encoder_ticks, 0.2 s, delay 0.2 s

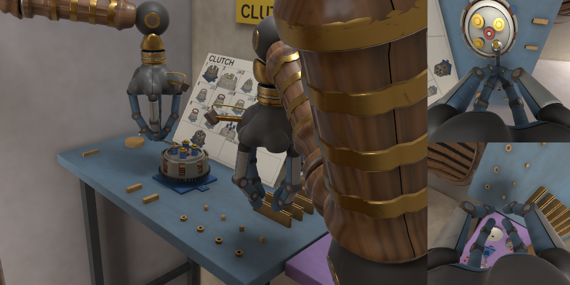R joints 27 20 -77 112 21 -115 69, 459 51 934, 0 -1 -100, 98 -18 0, 29, tips 0 -25 179, 25 0 179, 0 24 178, -25 0 179. L joints 89 67 -112 114 59 -81 84, 490 462 933, 0 0 -100, -62 -79 0, 1, tips 0 9 181, 11 -2 181, 1 -12 181, -12 0 181. Torso joints 516. Base. Camera -72 -396 1307, 62 70 -36, 75 -66 1
2350,2275,1174,3323,2291,735,2834,29,0,-25,179,25,0,179,0,24,178,-25,0,179,3061,2807,773,3347,2722,1125,3003,1,0,9,181,11,-2,181,1,-12,181,-12,0,181,516,0,0,2048

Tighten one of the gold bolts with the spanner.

2351,2275,1173,3324,2290,735,2834,29,0,-24,178,24,0,179,0,24,178,-24,0,179,3038,2824,773,3328,2744,1145,2884,0,0,-7,171,-10,0,167,0,10,167,9,0,167,516,0,0,2048
